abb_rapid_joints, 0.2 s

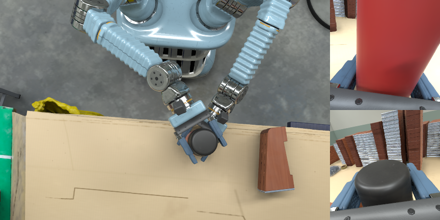R joints -4 33 56 73 90 -27 50, 634 110 236, 82 57 -6, 57 -82 0, 77. L joints -17 11 -5 111 137 19 20, 636 84 54, 87 -48 -14, -49 -87 0, 78. Torso joints 235. Camera 632 -3 1139, -10 -1 -99, -8 100 0
T_ROB_R: MoveAbsJ [-4.1,33.2,56.2,73.4,90.2,-27.0,49.6], vmax, fine, tool0;
T_ROB_R: g_MoveTo 76.7;
T_ROB_L: MoveAbsJ [-16.7,11.0,-4.9,110.8,137.3,19.4,19.7], vmax, fine, tool0;
T_ROB_L: g_MoveTo 77.8;
Set_torso [235.3];

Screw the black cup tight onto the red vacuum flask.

T_ROB_R: MoveAbsJ [-11.4,32.1,49.5,73.7,79.3,-36.5,64.1], vmax, fine, tool0;
T_ROB_R: g_MoveTo 66.9;
T_ROB_L: MoveAbsJ [-16.7,10.9,-4.7,110.6,137.1,18.7,20.1], vmax, fine, tool0;
T_ROB_L: g_MoveTo 67.8;
